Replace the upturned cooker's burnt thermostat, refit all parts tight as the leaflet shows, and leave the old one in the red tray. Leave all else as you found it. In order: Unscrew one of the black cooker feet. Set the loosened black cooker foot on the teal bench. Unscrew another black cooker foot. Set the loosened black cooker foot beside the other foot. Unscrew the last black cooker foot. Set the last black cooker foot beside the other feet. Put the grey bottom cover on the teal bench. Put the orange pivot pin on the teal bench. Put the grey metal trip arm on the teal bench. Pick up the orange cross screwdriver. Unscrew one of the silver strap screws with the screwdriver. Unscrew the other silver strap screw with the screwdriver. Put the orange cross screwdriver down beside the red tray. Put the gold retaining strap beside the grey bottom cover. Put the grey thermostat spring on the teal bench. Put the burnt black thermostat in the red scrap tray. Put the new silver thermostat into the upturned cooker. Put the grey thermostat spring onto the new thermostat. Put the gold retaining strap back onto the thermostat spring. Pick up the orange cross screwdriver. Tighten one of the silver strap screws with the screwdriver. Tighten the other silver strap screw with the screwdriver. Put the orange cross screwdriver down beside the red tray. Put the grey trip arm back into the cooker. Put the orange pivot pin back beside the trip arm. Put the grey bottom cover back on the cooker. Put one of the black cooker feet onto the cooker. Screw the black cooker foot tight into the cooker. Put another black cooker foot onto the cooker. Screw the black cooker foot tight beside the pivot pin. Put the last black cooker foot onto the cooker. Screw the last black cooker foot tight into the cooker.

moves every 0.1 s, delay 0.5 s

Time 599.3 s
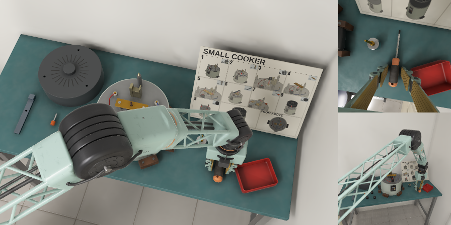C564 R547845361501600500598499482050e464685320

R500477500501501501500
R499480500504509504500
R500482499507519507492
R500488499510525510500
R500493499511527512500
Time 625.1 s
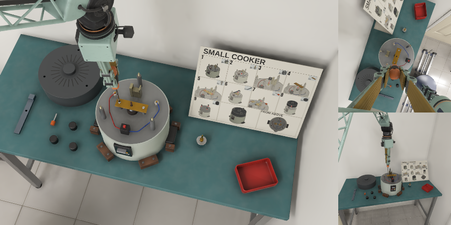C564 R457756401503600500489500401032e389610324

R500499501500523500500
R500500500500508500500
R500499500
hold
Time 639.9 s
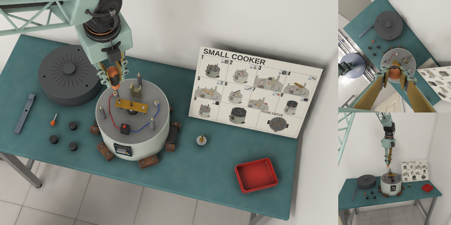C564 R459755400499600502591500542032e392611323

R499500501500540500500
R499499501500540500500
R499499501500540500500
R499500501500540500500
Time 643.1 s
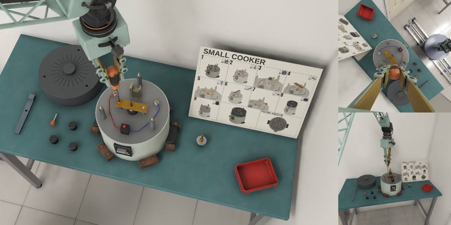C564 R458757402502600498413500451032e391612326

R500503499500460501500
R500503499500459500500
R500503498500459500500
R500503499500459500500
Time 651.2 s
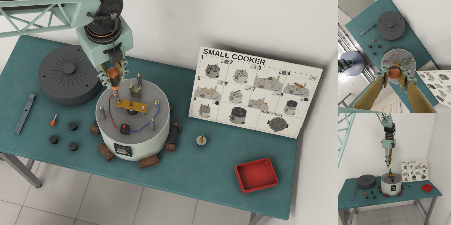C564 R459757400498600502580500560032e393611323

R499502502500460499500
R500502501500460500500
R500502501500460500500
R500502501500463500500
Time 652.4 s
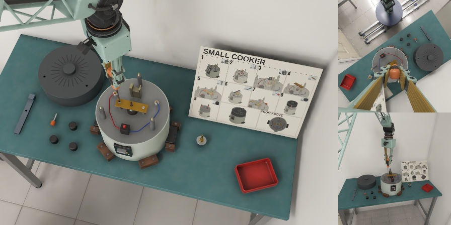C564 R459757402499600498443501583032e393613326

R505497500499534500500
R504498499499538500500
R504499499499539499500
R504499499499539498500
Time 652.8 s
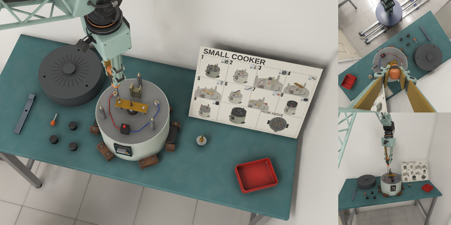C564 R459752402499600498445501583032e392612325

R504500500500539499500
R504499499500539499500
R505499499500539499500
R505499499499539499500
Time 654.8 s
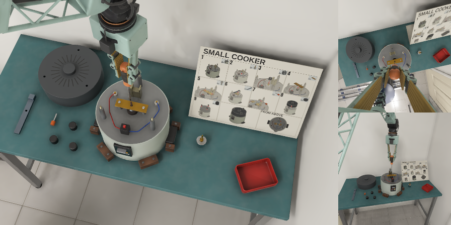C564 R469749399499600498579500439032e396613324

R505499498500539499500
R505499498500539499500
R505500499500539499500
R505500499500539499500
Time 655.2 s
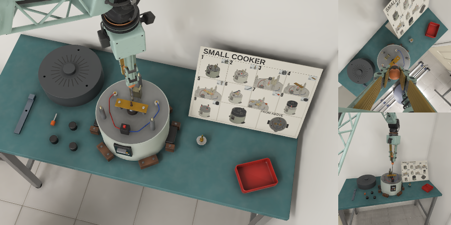C564 R471749399499600498531498405032e397614324

R505499499500539499500
R505499499500540499500
R505500499500540499500
R505500499499539499500
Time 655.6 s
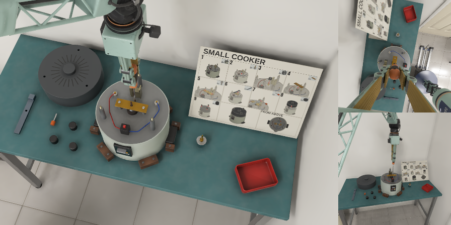C564 R473749398499600498473498404032e398615324

R504500499499539499500
R504500499500539499500
R504501499500539499500
R504501499500539499500
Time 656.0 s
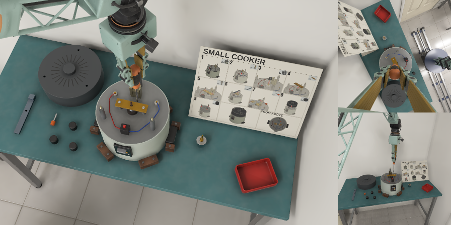C564 R475749398499600498424498435032e399615324

R503502500500539499500
R503503499500537499500
R503511499500523499500
R503519499500509500500
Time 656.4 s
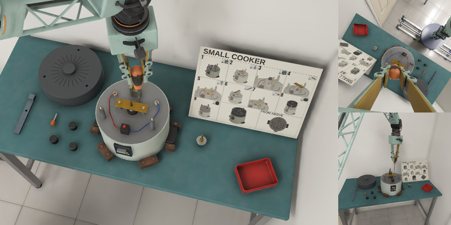C564 R477749398499600498401499489032e401616324

R502515500
hold
hold
hold
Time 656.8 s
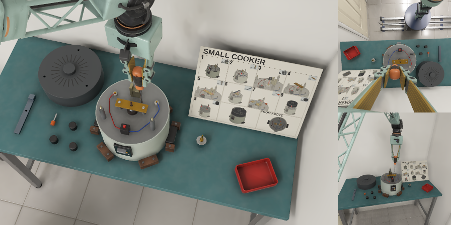C564 R479749397499600498411500545032e402617324

hold
hold
hold
R500500500
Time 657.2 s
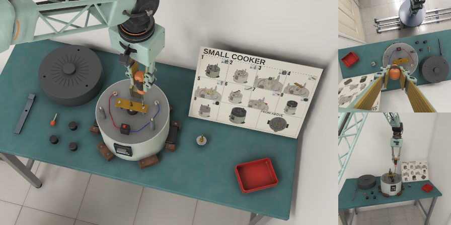C564 R480755397499600498415500552032e404619325

R500501500
R500504500
R500506500
R500507500
R500507500500498500500
R499505500500484500500
R499503501500468500500
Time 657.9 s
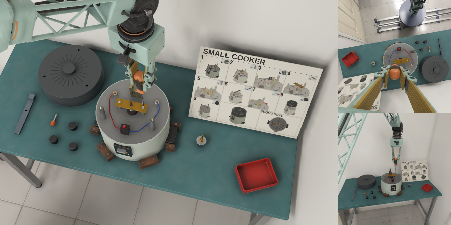C564 R479755397499600498414500552032e404618325

R499503501500460500500
R499503500500459500500
R499503500500459500500
R498503500500459500500
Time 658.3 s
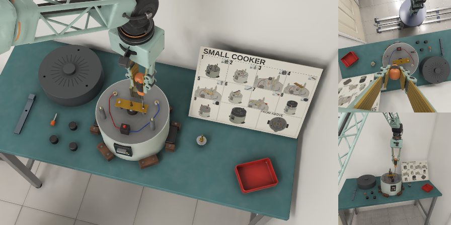C564 R479757397499600498414500551032e404619326

R499503500500459500500
R499502499500460500500
R499502499500459500500
R499503499500459500500
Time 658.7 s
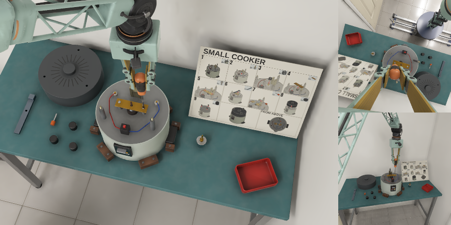C564 R479757397500600498400500500032e403619326

R499503500499459500500
R499503499499460500500
R499503499500459500500
R500503498500459500500
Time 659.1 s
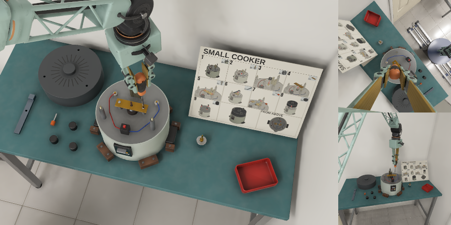C564 R478757397502600499418501443032e402618325

R500503498500459500500
R500503499499459500500
R500503499500460499500
R501502499500459499500
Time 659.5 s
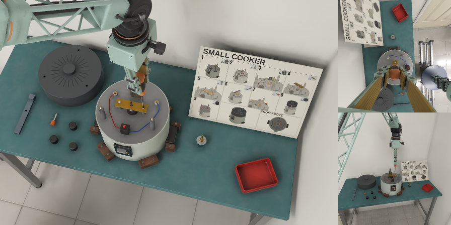C564 R478757397502600499464500407032e402617325

R501502499499459500500
R501502499499459500500
R501503499500460500500
R501503499500460500500
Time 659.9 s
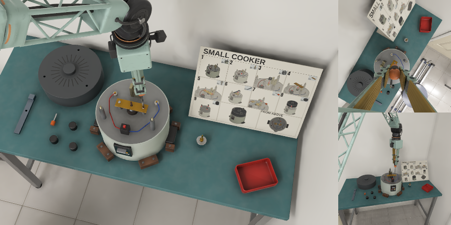C564 R478757396502600501524501403032e402616323

R502503500500459500500
R502502500500459500500
R502503499500459500500
R501503500500459499500
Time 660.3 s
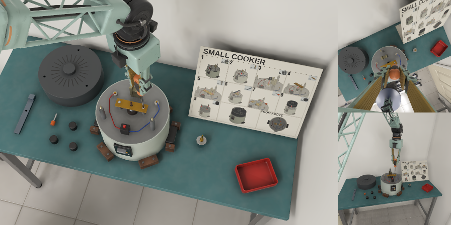C564 R478757396501600502575500434032e402616323

R501502500500459499500
R501502501500460499500
R502502500500460500500
R501503501500459500500
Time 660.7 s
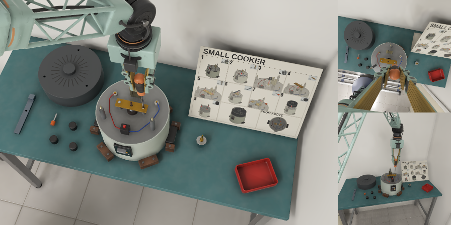C564 R479757395500600502599501489032e403617323

R501503501500459500500
R501503501500459499500
R501503501500459499500
R501502501500459500500
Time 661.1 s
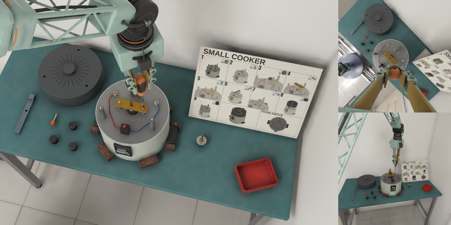C564 R479757395499600502588500547032e404617323

R501503501500460500500
R500503501501460500500
R499502501501459500500
R500502502500462500500
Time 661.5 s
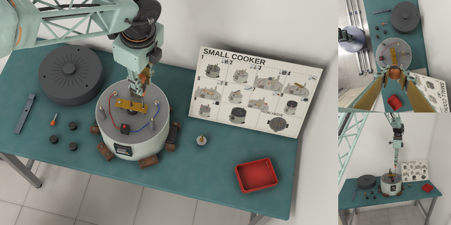C564 R480757396498600500545501589032e405619324

R500502501500476500500
hold
hold
R500503500500500500500
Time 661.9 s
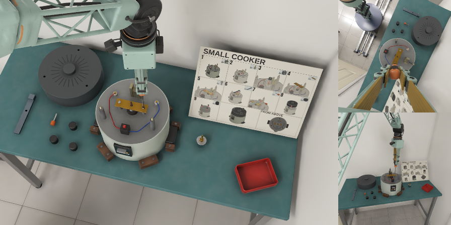C564 R480757396498600499487500599032e405619325

R500502500
R500498500
R500495500500503500500
R500494500500517500500
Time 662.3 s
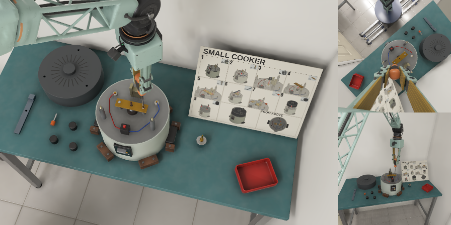C564 R480757397498600498452501588032e405619326

R500497499500532500500
R501500498500539500500
R501500498500540500500
R500500499500539500500
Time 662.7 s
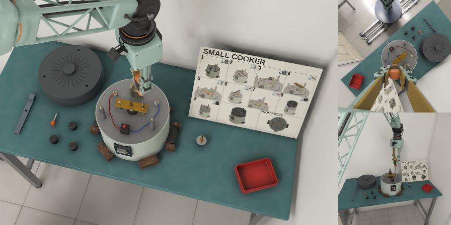C564 R480757397498600498452501588032e405619325

R499499499500539500500
R499499498500539500500
R499499498500540500500
R500500499500540500500
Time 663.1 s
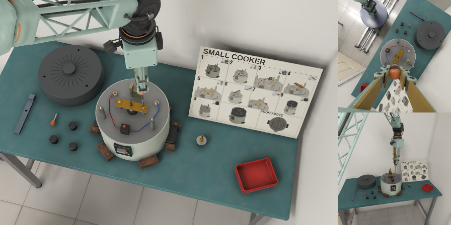C564 R480756396498600499489501599032e405619325

R499500499500540500500
R499500499500540500500
R498500500500540500500
R499500500500540500500
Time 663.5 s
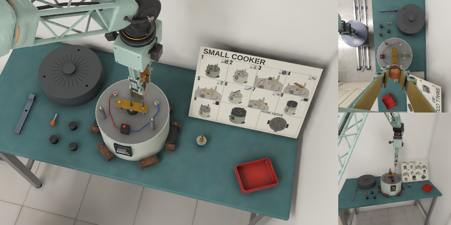C564 R480756396498600500547501588032e404618324

R499500500500540500500
R498499500500540500500
R498500500500540500500
R498500500500540500500
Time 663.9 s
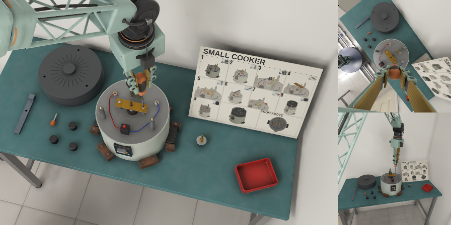C564 R479756395499600502589500547032e404617323

R499500500500540500500
R499500501500540500500
R499499501500540500500
R499499501500540500500
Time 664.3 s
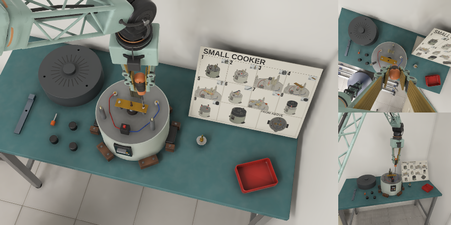C564 R479756395500600502599500488032e403616322

R500499502500540500500
R500500502500540500500
R499500502500540500500
R499500501500540500500
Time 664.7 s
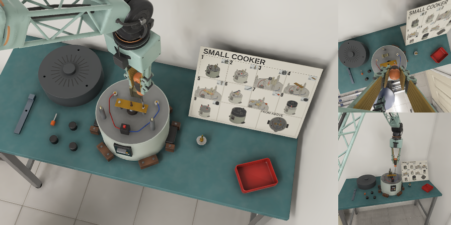C564 R478756395501600502575500434032e402616322

R500500501500540500500
R501500501500540500500
R500500501500540500500
R500500501500540500500
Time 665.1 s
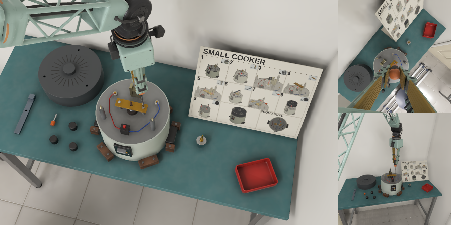C564 R478756396502600501525500403032e401616323

R501500502500540499500
R502500502500540500500
R501500501500537500500
R501500500500523500500
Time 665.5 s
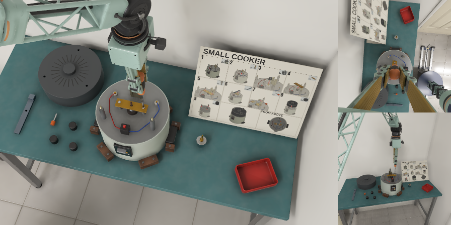C564 R478756397502600499465500406032e401616324

hold
hold
R499500500500500500500
hold
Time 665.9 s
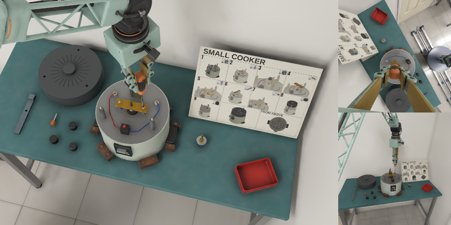C564 R478756397502600498418500442032e402617325

hold
hold
R501501501
R501504501
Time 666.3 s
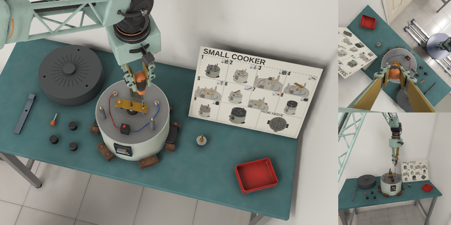C564 R479756397501600498408500460032e402618325

R500507500500498500500
R499505499500484500500
R498503499500468500500
R499502499500461500500
R499502499500459500500
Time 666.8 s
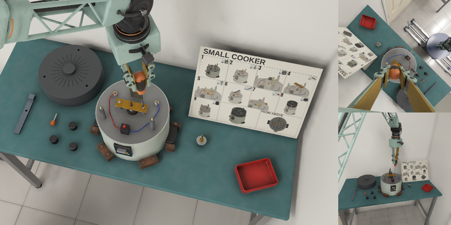C564 R478756397501600498408500460032e402618326

R499502499500459500500
R499502499500460500500
R500502499499460500500
R500502499499459500500
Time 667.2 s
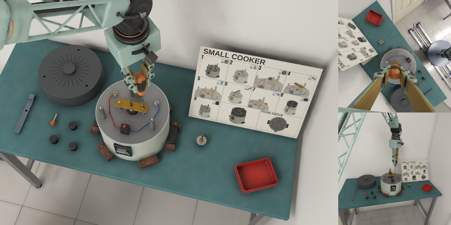C564 R478757397502600498420501440032e402618325

R500502498500459500500
R500502498500460500500
R501502499499460500500
R501502499499459500500
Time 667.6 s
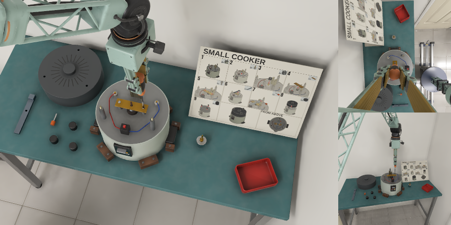C564 R478757397503600500468501405032e401616324

R501502498500459499500
R501502498500459500500
R502502500499460500500
R502502500499460500500
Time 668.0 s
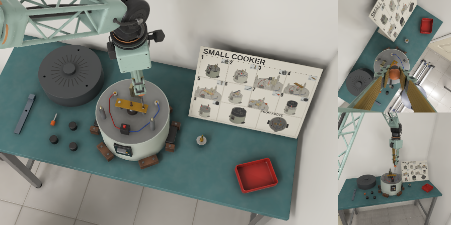C564 R478757396503600502527501404032e401616323

R501502499500459499500
R502502499500460499500
R502502499500460500500
R503502500500460500500
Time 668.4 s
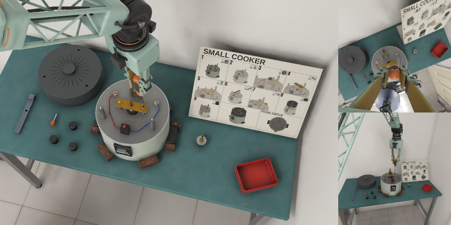C564 R478757395501600503577501436032e402616322

R502502500500460499500
R501502501500460499500
R501502502499459499500
R501502501500459499500
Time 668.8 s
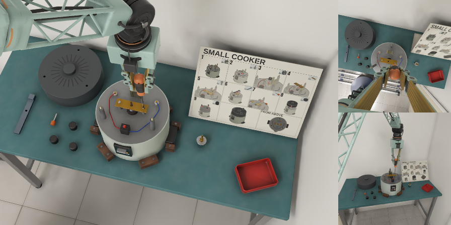C564 R478757395500600503600500491032e403616322

R501502501500460499500
R501502501500460500500
R501502502500459500500
R500502501501459499500
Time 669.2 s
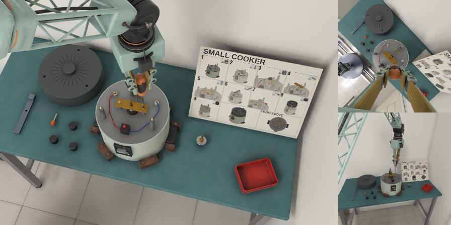C564 R479757395498600502587500549032e404617323

R500502501501460499500
R501502502500460500500
R501502502500460500500
R500502501501462500500
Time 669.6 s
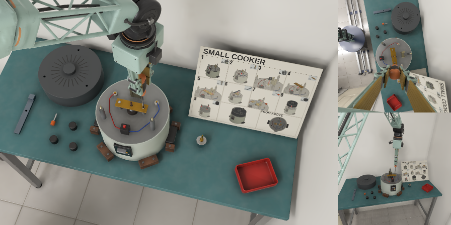C564 R480757396497600500545501590032e405619324

R499502500501476499500
hold
R500503500500499500500
hold
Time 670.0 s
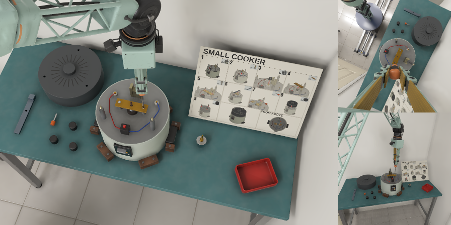C564 R480757397498600499486501599032e405619325

hold
R500498500
R500495500500503500500
R501494499500517500500
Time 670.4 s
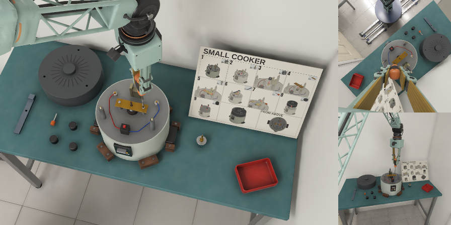C564 R480757397499600499452501587032e404619325

R501497499500532500500
R500500499500539500500
R500500499500540500500
R500499498500539500500
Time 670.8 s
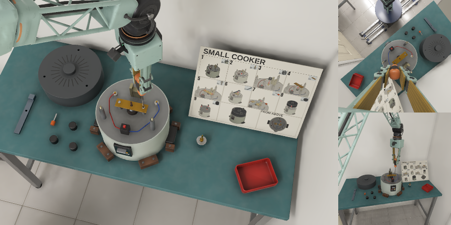C564 R480757397498600498451501587032e405619325

R500499498501539500500
R500500498500540500500
R499499499500540500500
R499500499500540500500
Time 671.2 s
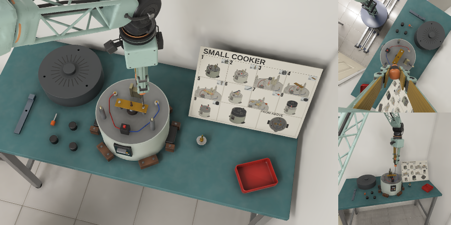C564 R480756396498600499489501599032e405619325

R499500499500540500500
R499500499500540500500
R498500500500540500500
R498499500500540500500
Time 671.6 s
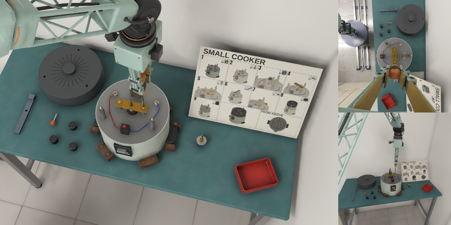C564 R480756396498600501546500589032e404618323

R499500500500539500500
R499500500500539500500
R499500500500540500500
R498499500500540500500
